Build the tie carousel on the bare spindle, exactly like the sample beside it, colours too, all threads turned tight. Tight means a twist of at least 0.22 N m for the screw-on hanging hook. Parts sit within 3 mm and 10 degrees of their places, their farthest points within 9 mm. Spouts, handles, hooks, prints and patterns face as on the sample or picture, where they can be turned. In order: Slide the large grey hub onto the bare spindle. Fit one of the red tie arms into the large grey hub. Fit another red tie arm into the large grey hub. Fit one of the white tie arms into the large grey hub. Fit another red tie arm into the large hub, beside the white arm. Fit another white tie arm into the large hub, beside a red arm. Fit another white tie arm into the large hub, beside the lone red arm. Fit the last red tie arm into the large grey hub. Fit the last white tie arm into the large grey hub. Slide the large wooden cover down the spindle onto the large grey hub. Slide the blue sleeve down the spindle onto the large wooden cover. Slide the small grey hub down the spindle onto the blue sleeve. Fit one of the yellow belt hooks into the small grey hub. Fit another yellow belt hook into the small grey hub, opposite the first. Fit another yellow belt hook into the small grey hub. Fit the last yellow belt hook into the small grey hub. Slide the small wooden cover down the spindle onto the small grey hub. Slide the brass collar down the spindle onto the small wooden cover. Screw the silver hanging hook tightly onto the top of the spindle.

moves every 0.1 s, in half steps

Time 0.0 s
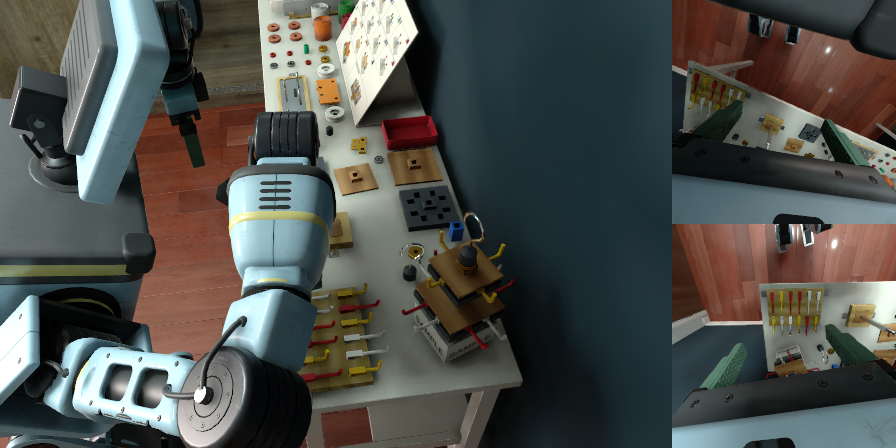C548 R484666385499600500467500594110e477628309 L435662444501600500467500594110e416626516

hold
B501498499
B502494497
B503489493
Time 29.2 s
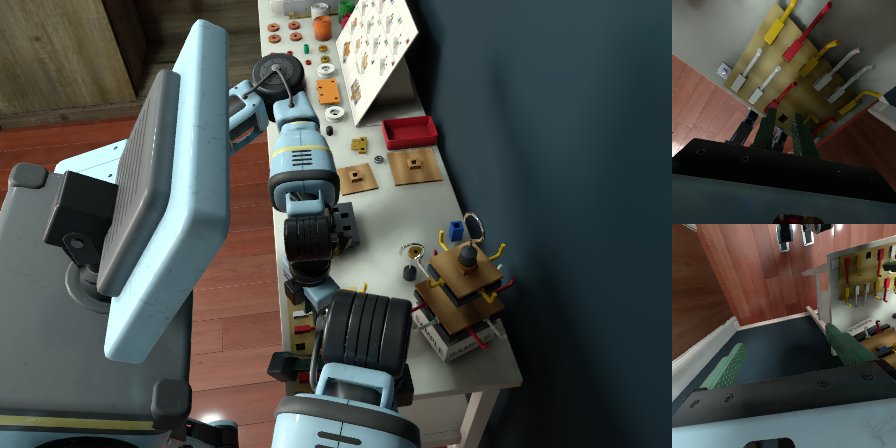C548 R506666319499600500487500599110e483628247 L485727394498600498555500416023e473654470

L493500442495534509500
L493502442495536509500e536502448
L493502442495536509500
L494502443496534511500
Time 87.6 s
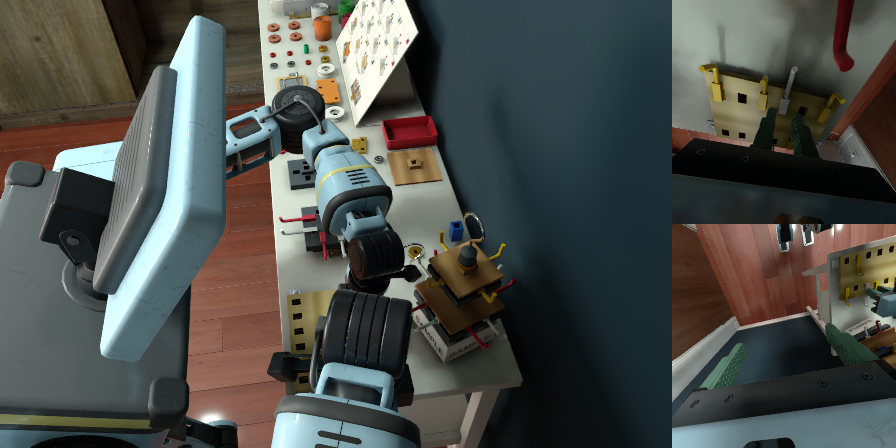C548 R506666319499600500487500599110e483627247 L503732392483599498512500401023e480665463

hold
hold
L500518500
L500534500500502500500
L498540501
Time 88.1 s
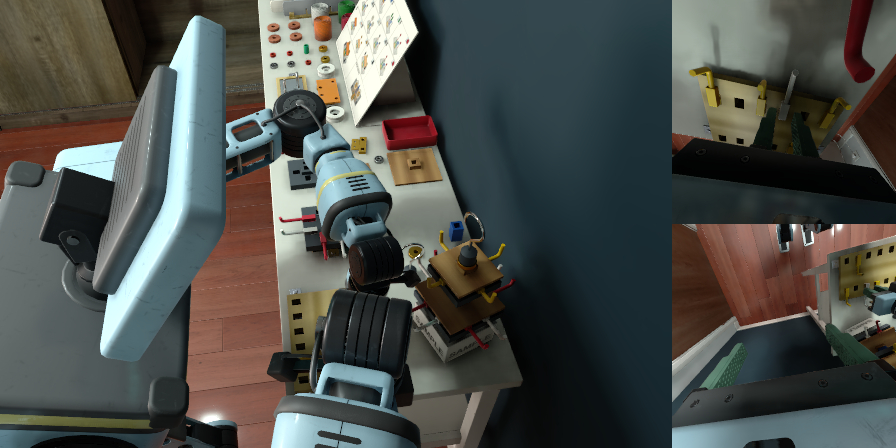C548 R506666319499600500487500599110e483627247 L503737392483599498511500401023e480667462

L500534500
L500522500
hold
L500502500
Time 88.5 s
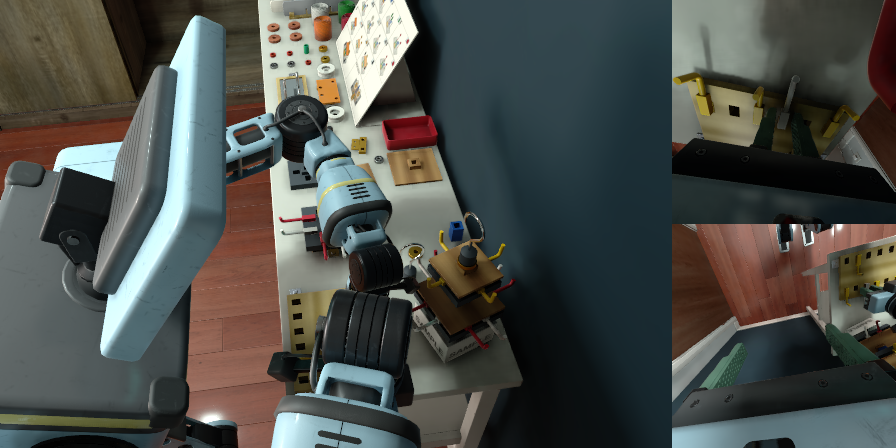C548 R506666319499600500487500599110e483627247 L503741392483599498511500401023e481670462

L500502500500500500477
hold
hold
hold
hold
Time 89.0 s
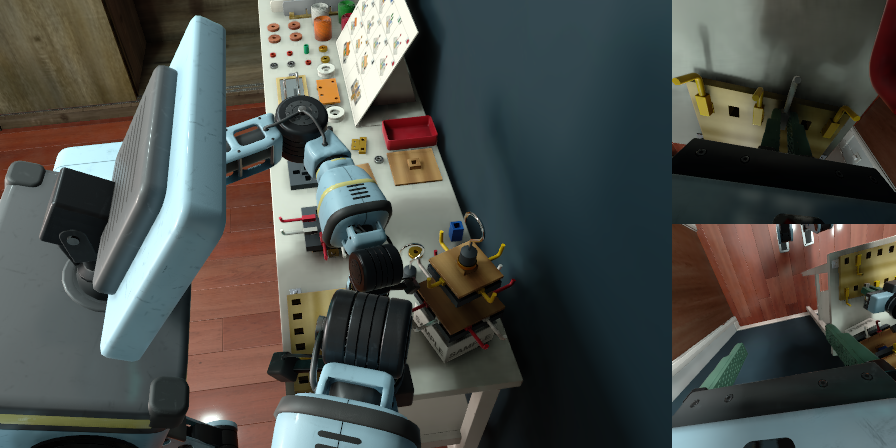C548 R506666319499600500487500599110e483627247 L503741392483599498511500401011e481670462

hold
L500480500
L496460500500498500500e499474503
L479444498500492500500e492464512
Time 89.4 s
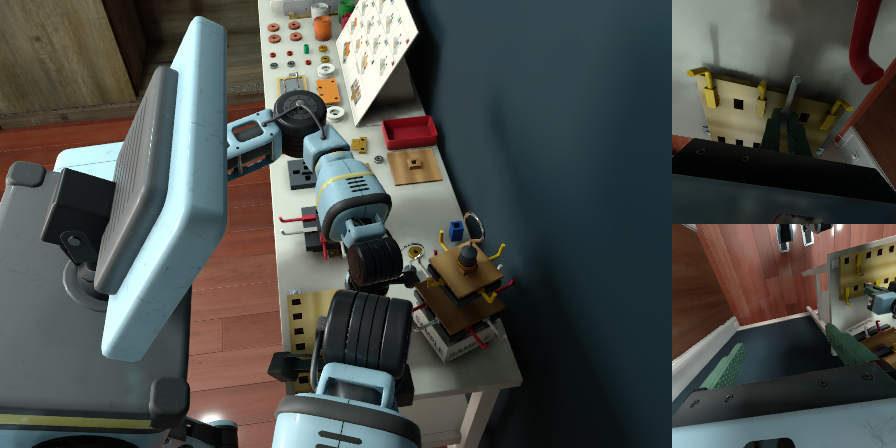C548 R506666319499600500487500599110e483628247 L503737392484599498511500401011e480667463

L456438496500484500500e485464520
L437448498500474500500e479472527
L426466505501466502500e474482534
L429480523499464503500e462492546
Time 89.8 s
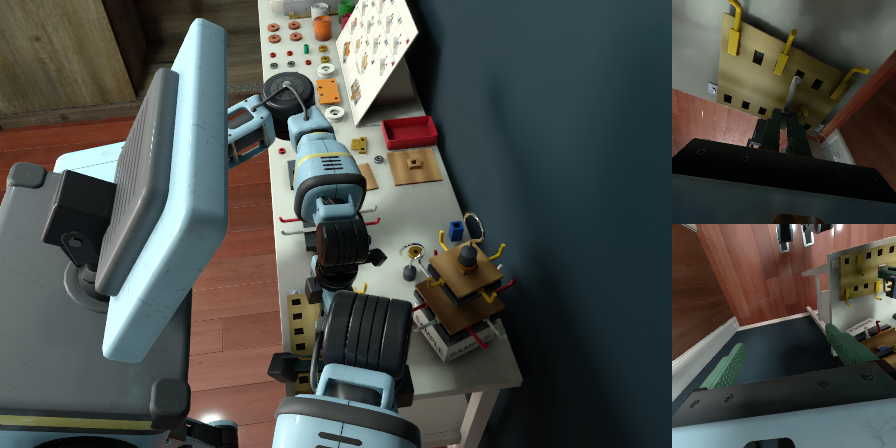C548 R506667319499600500487500599110e483628247 L490726392484599495529500404011e476661468

L444486541498464501500e449492556
L457492559500462500500e434496567
L465494573501462502500e424500565
L471498581501464502500e411504569
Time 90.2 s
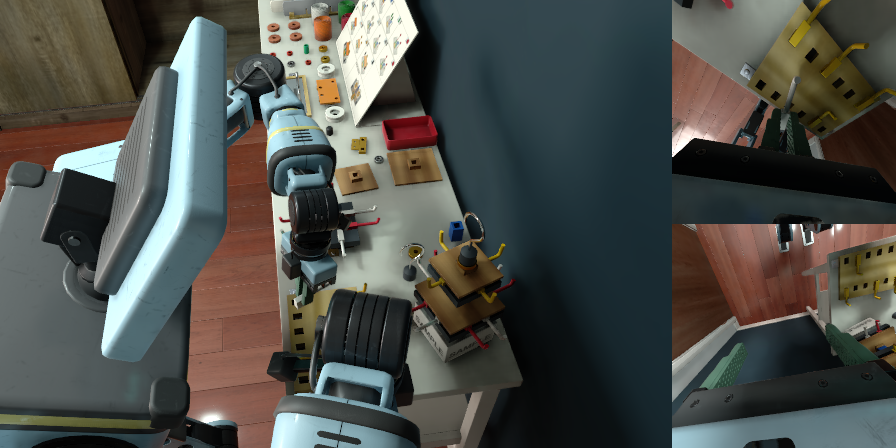C548 R506666319499600500487500599110e483628247 L479724406487599490558499418011e462660482

L475500586501464502500e401510567
L480500591500464500500e394512557
L478500591500464500500
L478500591502464499500
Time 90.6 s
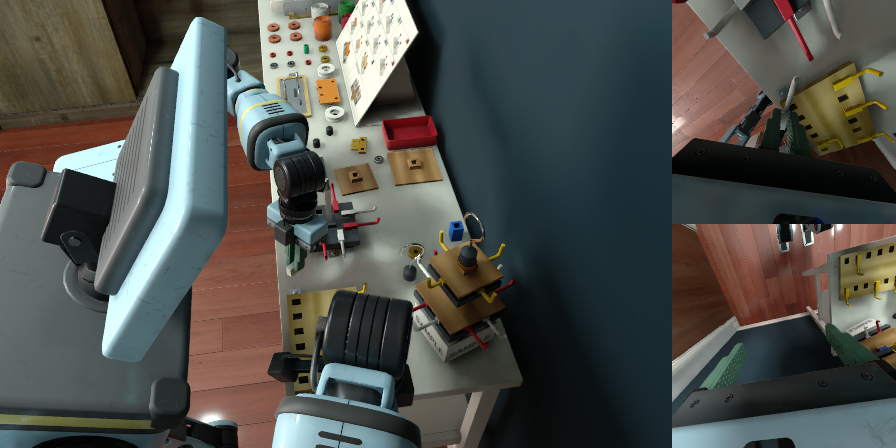C548 R506666319499600500487500599110e483628247 L475724426490599486578499437011e438663496

L480500591502464499500
L481500592501464502500
L481500592501464502500
L482500590500464500500
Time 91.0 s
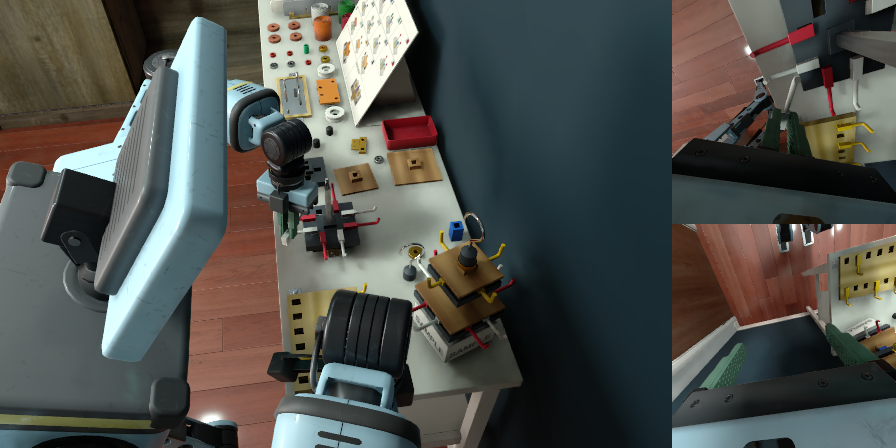C548 R506666319499600500487500599110e483628246 L470724446494599484592500461011e414667501

L487500587500464500500
L498500582501464502500
L511500576503464501500
L531500567502464499500
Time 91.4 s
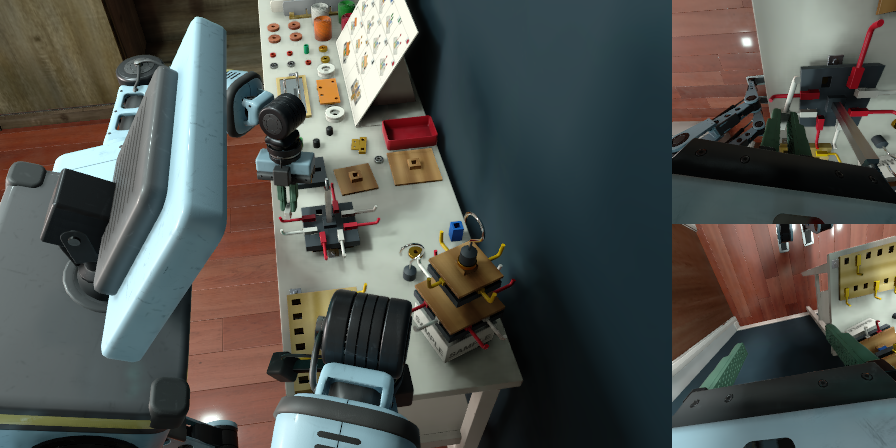C548 R506666319499600500487500599110e483628247 L470724462497599483599500484011e400669500

L550502556500464500500
L564506543500466500500
L567514531502472499500
L545526517502482499500
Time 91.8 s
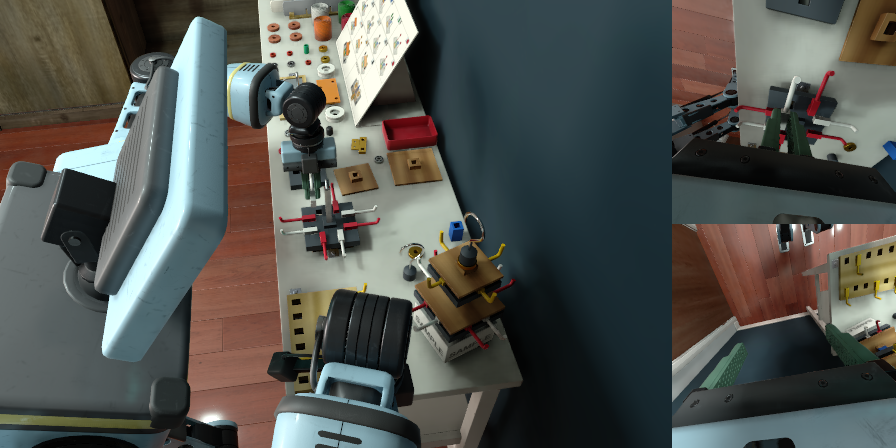C548 R506666319499600500487500599110e483628247 L484726472502599483599500511011e407669501

L519532507
L503522503
L500508500500500500500
hold
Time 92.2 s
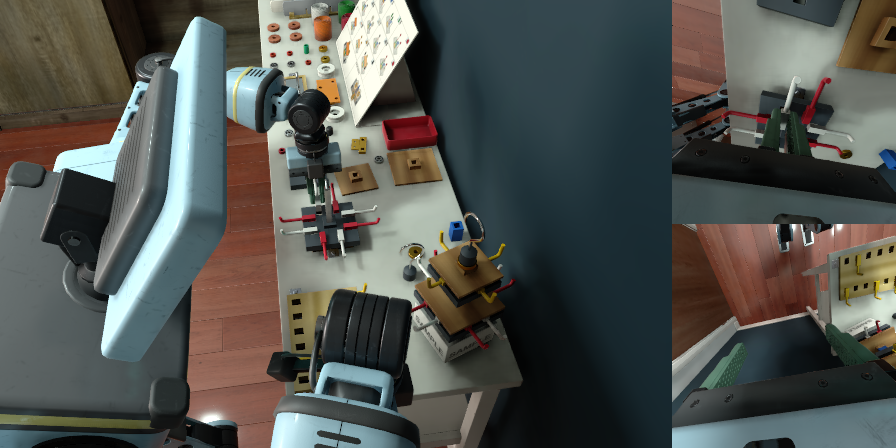C548 R506666319499600500487500599110e483628247 L485730473502599484599500512011e409669501

hold
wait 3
L500502500
L500506500
L500510500
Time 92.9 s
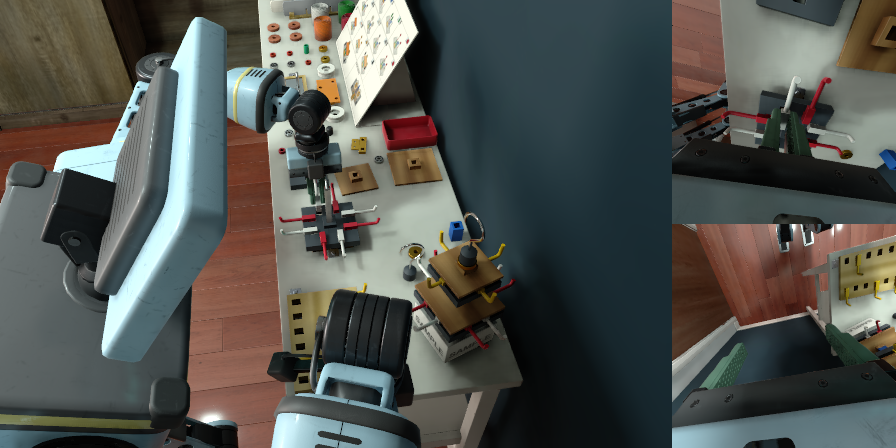C548 R506666319499600500487500599110e483628247 L485730473502599484599500512011e409669501

L500512500
L500512500
L500510500
L500510500
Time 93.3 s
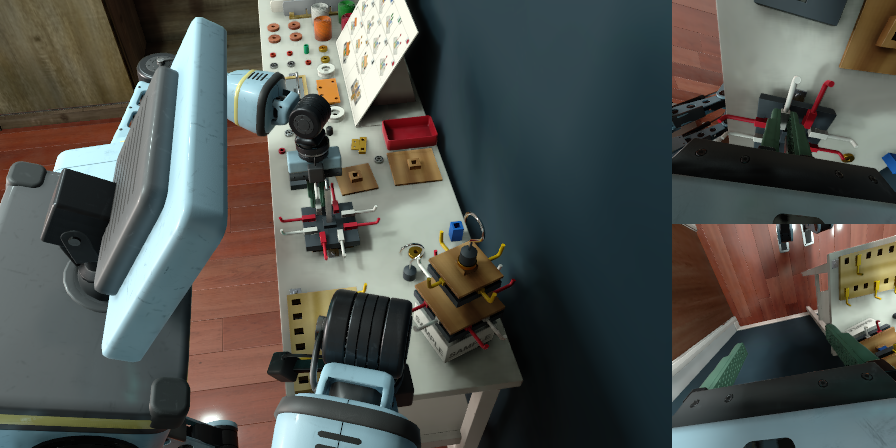C548 R506666319499600500487500599110e483628247 L485733473502599484599500512011e409669501

L500510500
L500510500
L500510500
L500508500
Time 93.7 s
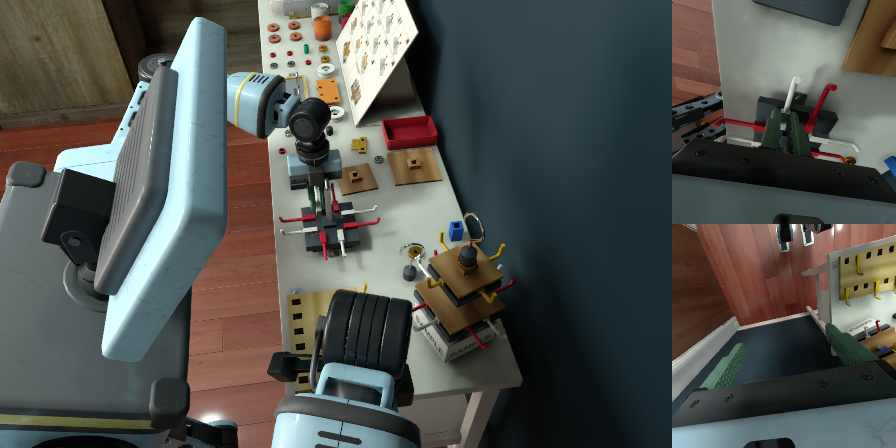C548 R506666319499600500487500599110e483628247 L485735473502599484599500512011e410669501

hold
hold
hold
L500500500500500500512
hold
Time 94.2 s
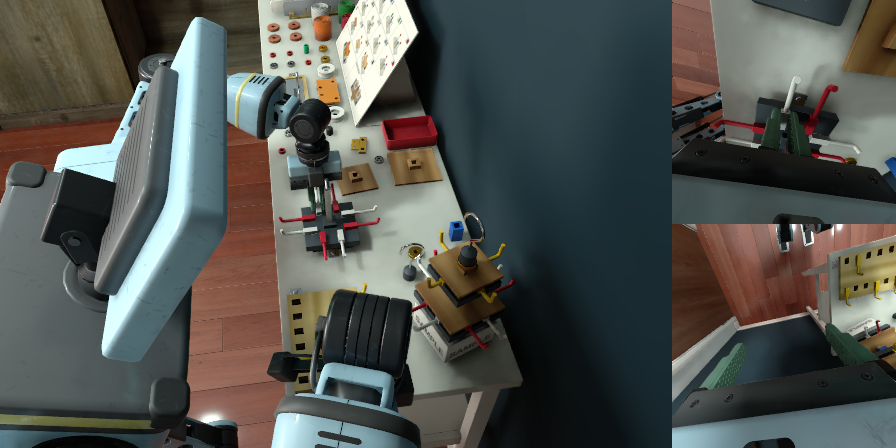C548 R506666319499600500487500599110e483628247 L485735473502599484599500512013e410669501

hold
hold
L500490500
L500470500
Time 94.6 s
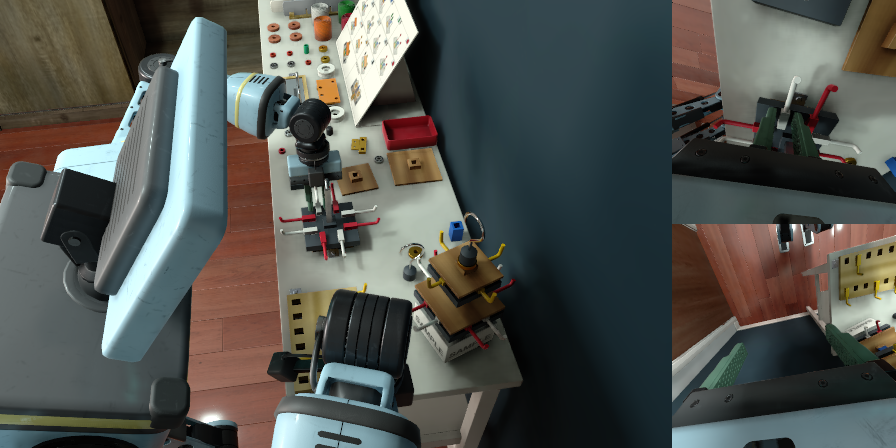C548 R506666319499600500487500599110e483628247 L485735473502599484599500512023e410669501

L513456509507500501523
L535456528517500503500
L558472544526500504500
L571492555533500505500
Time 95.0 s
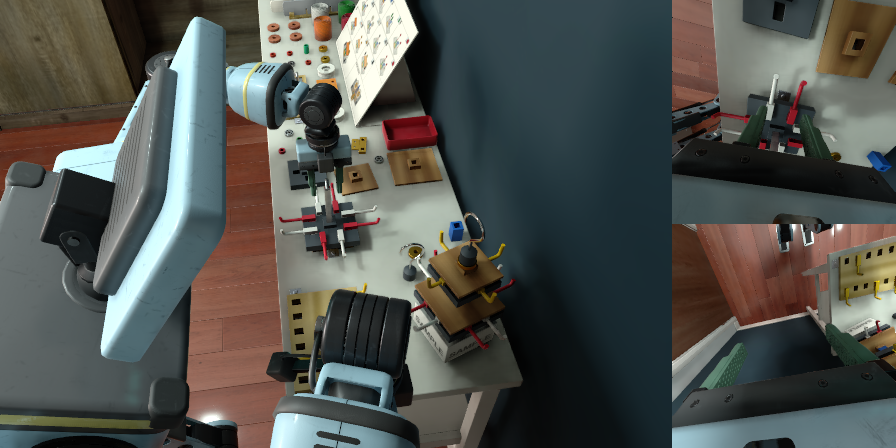C548 R506666319499600500487500599110e483628247 L492727478501600495599500512046e417668500

L578504559537500505500
L578506559539500504500
L578506561539500504500e582490478
L578506561537500505500e584490473
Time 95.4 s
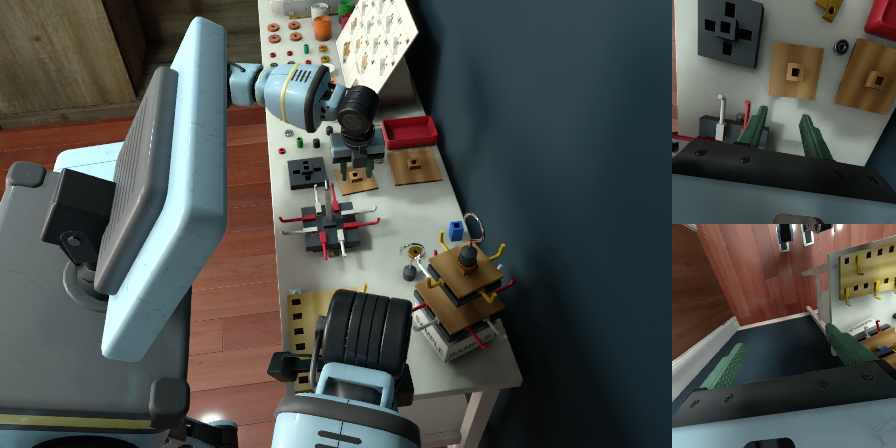C548 R506666319499600500487500599110e483627247 L507727489497598519599500513046e435667497

L579504563539500504500e586496467
L577506562539500504500e582500463
L578500561539502504500
L578502561539502504500
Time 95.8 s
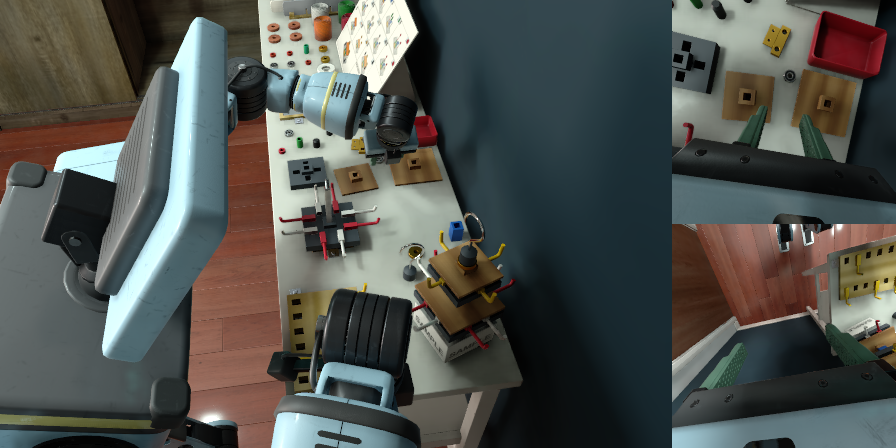C548 R506666319499600500487500599110e483628247 L526728504494588548599500513046e454666489

L578506559537500505500
L574508556537500503500
L558516544529502502500
L534528526518502501500
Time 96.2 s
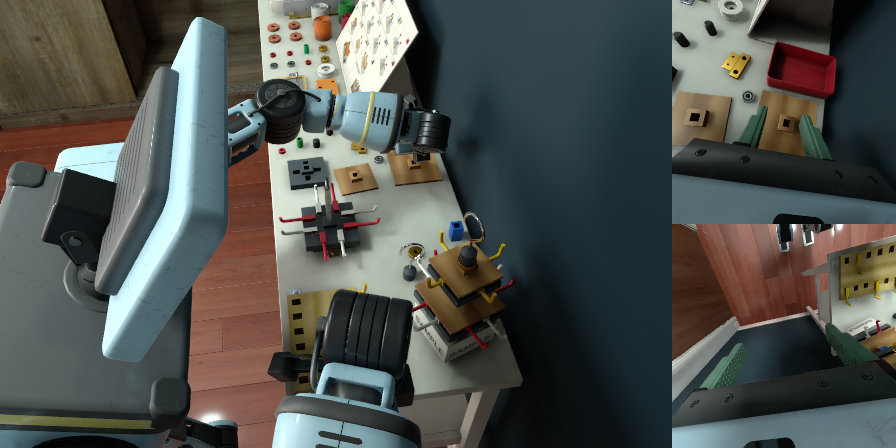C548 R506666319499600500487500599110e483628247 L540729514491574566599500513046e470671475

L515528513
hold
hold
hold
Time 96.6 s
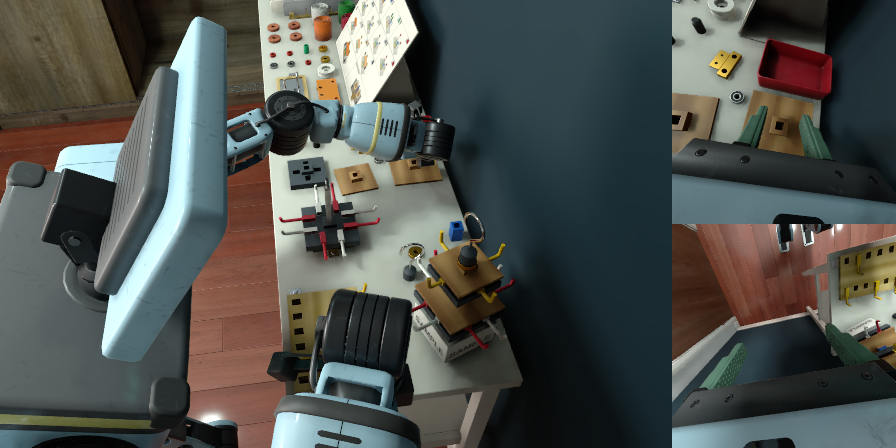C548 R506666319499600500487500599110e483628247 L543733516492571570599500512046e473674472

hold
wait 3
L499518498501500502500
L499534498501502502500
L502542499
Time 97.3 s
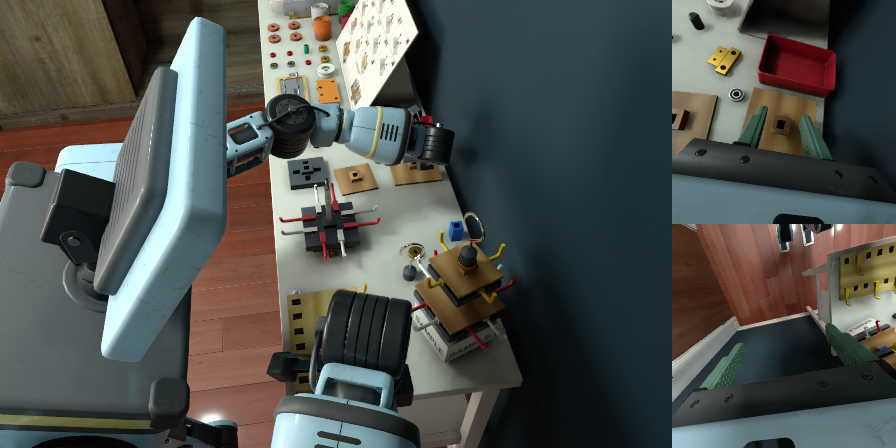C548 R506666319499600500487500599110e483628247 L543737516491571570599501512046e473676471

L502536499
L499522498
L500508500
hold
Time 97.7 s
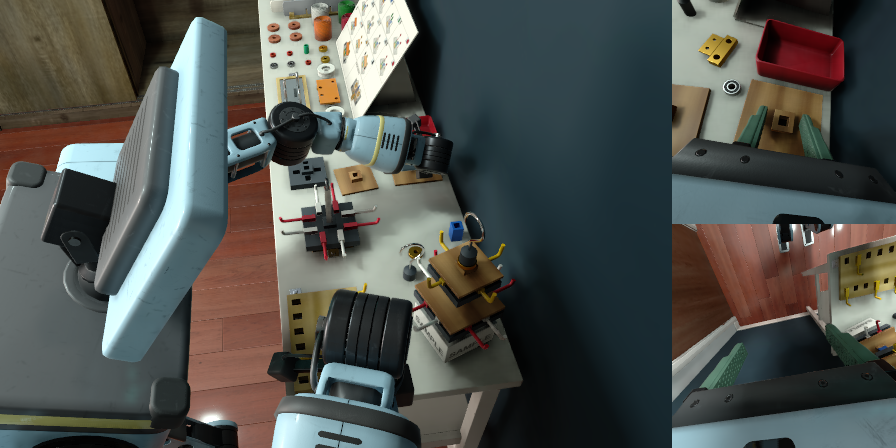C548 R506666319499600500487500599110e483628247 L543742516492571570599500511046e474679470

hold
L500500500
L500500500500500500460
L500500500502500499460
L500500500500500500461
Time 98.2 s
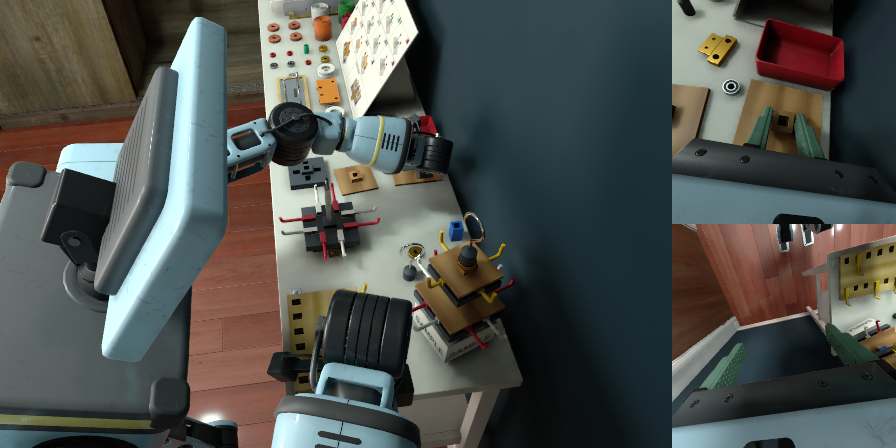C548 R506666319499600500487500599110e483628247 L543742516492570571599500511027e474679470

hold
hold
hold
hold
L498500501500500500500
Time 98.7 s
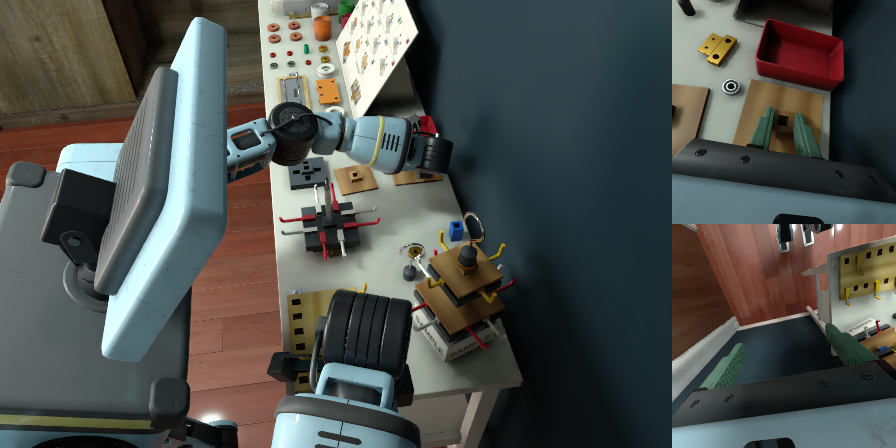C548 R506666319499600500487500599110e483628247 L543742516492570571599500511027e474679470

hold
L500500500
hold
L500490500
L500472500
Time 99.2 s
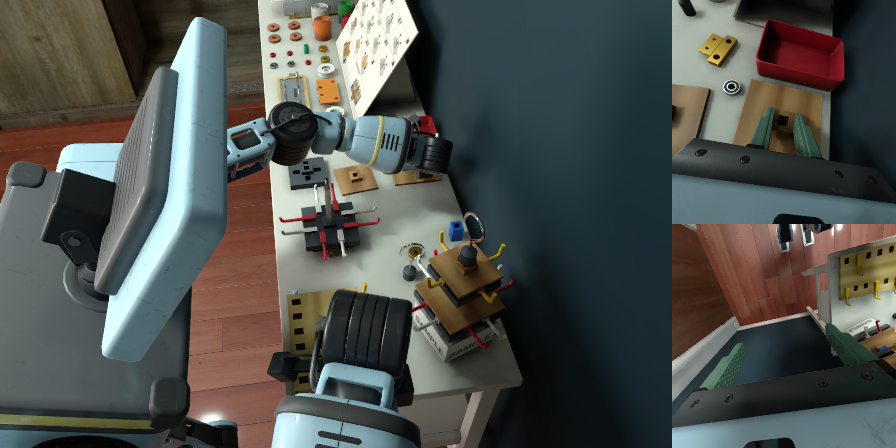C548 R506666319499600500487500599110e483628247 L543742516492570571599500511027e474679470

L489450494e485462525
L471434480
L452430467
L439434458
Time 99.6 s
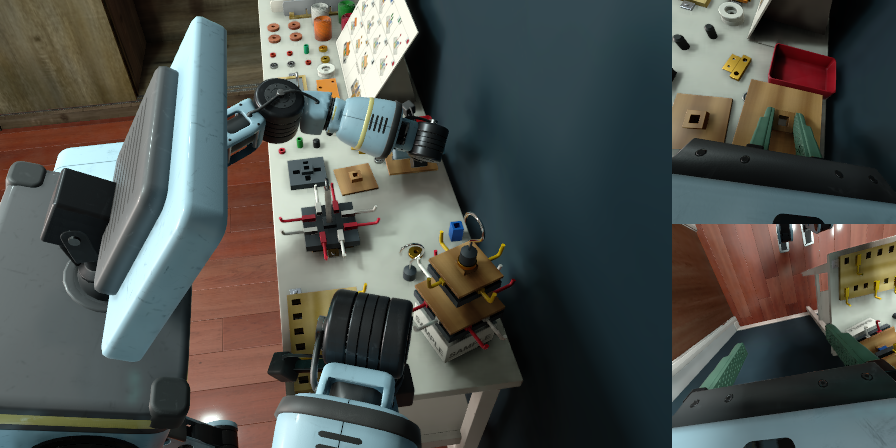C548 R506666319499600500487500599110e483628247 L539730513493570571599500511027e467669479

L432438452
L430440448
L430438448e451468531
L430438448
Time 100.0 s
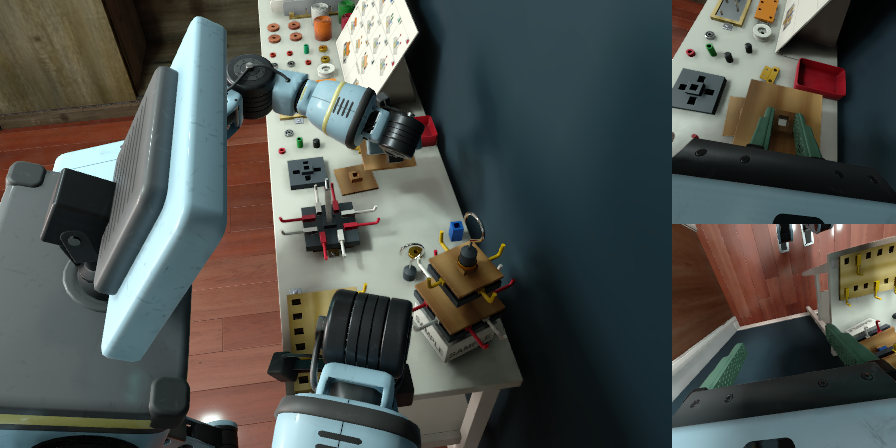C548 R506666319499600500487500599110e483628247 L523715502493570571599499511027e454662488

L428440449501496502500
L428440449e462462517
Re501500502 L431442446e467448509
L433444440e472442502
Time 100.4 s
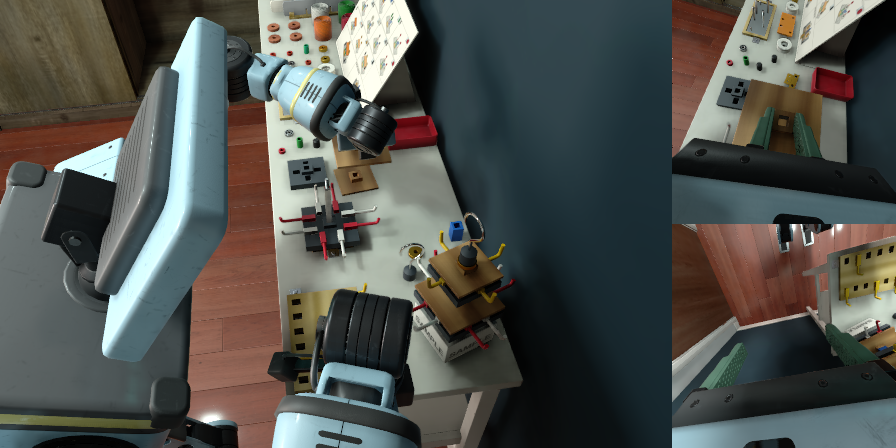C548 R506666319499600500487500599110e483628247 L507702491492570571599499512027e446654492

L436450432e481434493
L443460423e494428483
L453474416e512436473
L464490411e529452467
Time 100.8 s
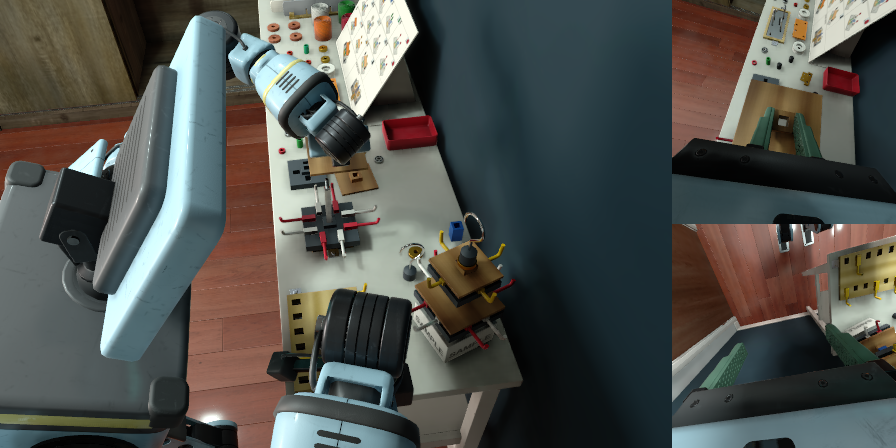C548 R506666319499600500487500599110e483628247 L495693475492570571599499512027e444641488

L475506426e536472468
L487520453e528490480
L495524478e518504492
L498512492e507500497
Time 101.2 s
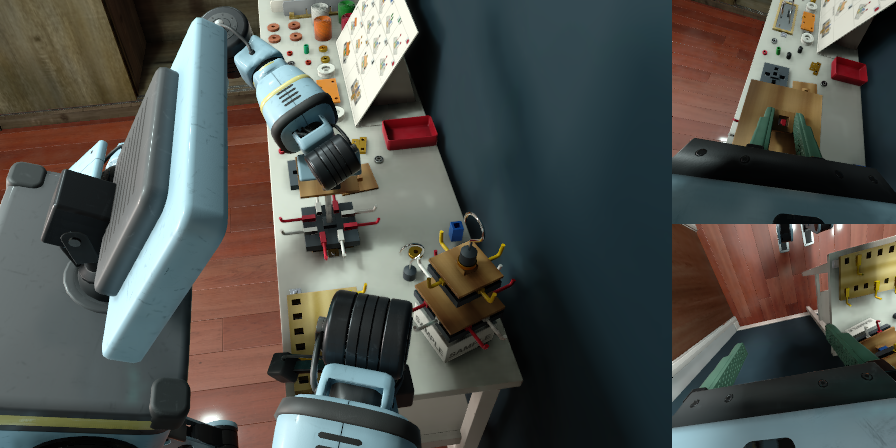C548 R506666319499600500487500599110e483628247 L491696464492570571599499512027e450638484

L499502498
hold
hold
hold
hold
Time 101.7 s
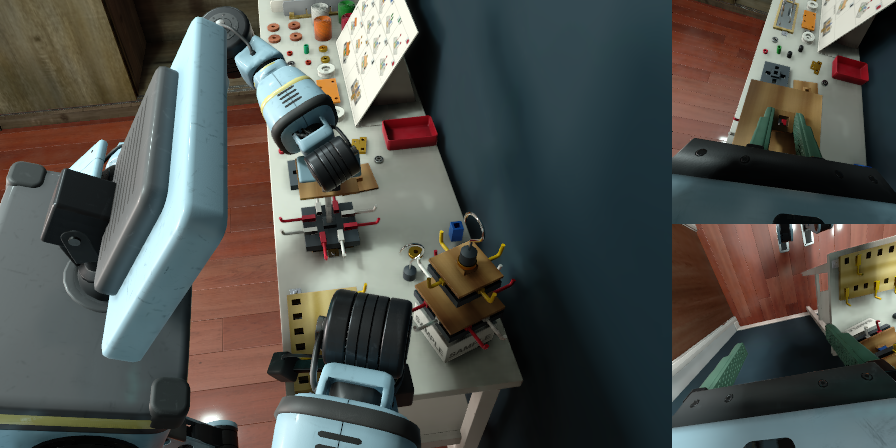C548 R506666319499600500487500599110e483628247 L491697463492570571599500512027e450637484

hold
L500502500
L502508499
L502512499498500501500
L500512500
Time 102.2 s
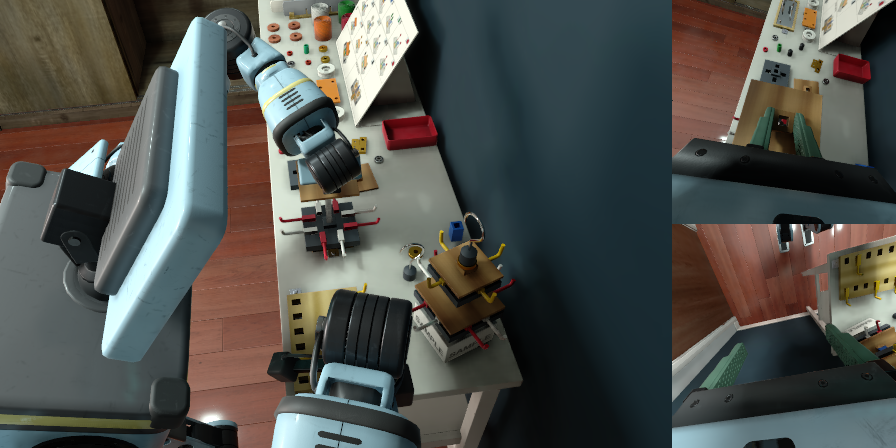C548 R506666319499600500487500599110e483628247 L491699463491571570599500512027e451638484

L500510500
L500510500
L500510500
L500510500
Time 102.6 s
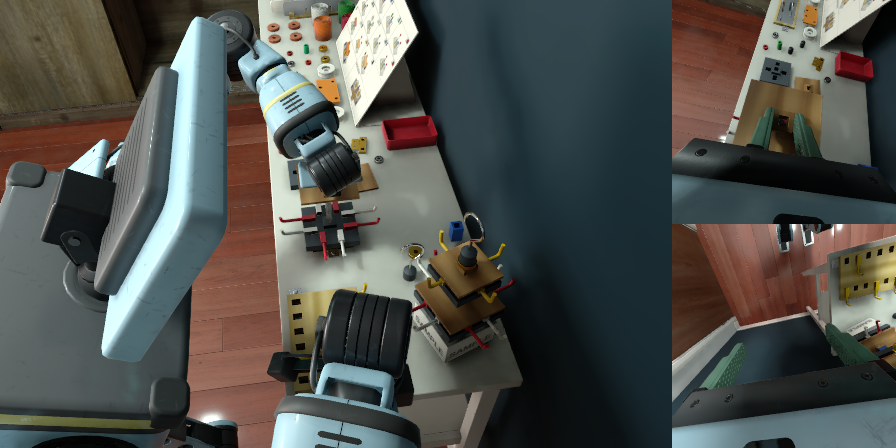C548 R506666319499600500487500599110e483628247 L491701463491571570599500512027e451639484

L500512500
L499512498
L499510498
L500510500
